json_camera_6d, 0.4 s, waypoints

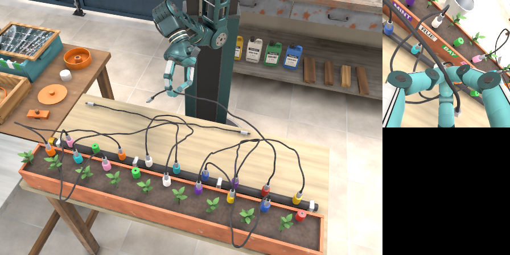R -59 -107 991, -21 98 0, -98 -21 -2, 0, tips 0 -7 150, 6 3 150, -6 3 150. Base. Camera 982, 0 -63 -78
{"arm": {"position": [-0.059, -0.107, 0.991], "rotation": [0.024, 0.006, -1.000, -0.977, -0.214, -0.024], "gripper": 0.000, "thumb": [0.000, -0.007, 0.150], "index": [0.006, 0.003, 0.150], "middle": [-0.006, 0.003, 0.150]}, "base": [0.000, 0.000, 0.000]}

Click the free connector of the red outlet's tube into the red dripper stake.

{"arm": {"position": [-0.076, -0.108, 1.081], "rotation": [0.116, 0.262, -0.958, -0.915, -0.346, -0.206], "gripper": 0.000, "thumb": [0.000, -0.002, 0.147], "index": [-0.003, -0.002, 0.144], "middle": [0.003, -0.002, 0.144]}, "base": [0.000, 0.000, 0.000]}
